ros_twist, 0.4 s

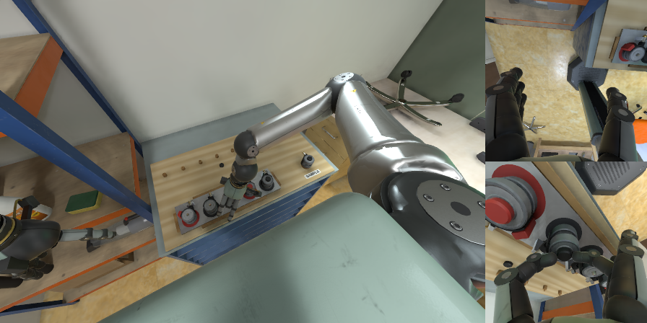R 387 -104 924, 16 19 -97, -78 63 0, 20, tips 0 -22 128, 23 88 141, 0 16 129, -23 81 144. L 347 313 1105, 0 0 -100, 0 -100 0, 126, tips 0 76 145, 23 -74 147, 0 -74 147, -23 -74 147. Base. Camera 120 -31 1550, 52 -25 -81, -43 -90 0

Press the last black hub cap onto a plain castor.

right_twist: {linear: {x: 0.003, y: -0.002, z: 0.034}, angular: {x: 0.00, y: 0.00, z: 0.00}}
right_gripper: {position: 0.038}
right_thumb: {thumb_x: 0.000, thumb_y: -0.011, thumb_z: 0.001}
right_index: {index_x: 0.000, index_y: 0.019, index_z: -0.014}
right_middle: {middle_x: 0.000, middle_y: 0.021, middle_z: 0.000}
right_ring: {ring_x: 0.000, ring_y: 0.050, ring_z: -0.030}
left_twist: {linear: {x: 0.000, y: 0.000, z: 0.000}, angular: {x: 0.00, y: 0.00, z: 0.00}}
left_gripper: {position: 0.126}
left_thumb: {thumb_x: 0.000, thumb_y: 0.000, thumb_z: 0.000}
left_index: {index_x: 0.000, index_y: 0.000, index_z: 0.000}
left_middle: {middle_x: 0.000, middle_y: 0.000, middle_z: 0.000}
left_ring: {ring_x: 0.000, ring_y: 0.000, ring_z: 0.000}
cmd_vel: {linear: {x: 0.000, y: 0.000}, angular: {z: 0.000}}
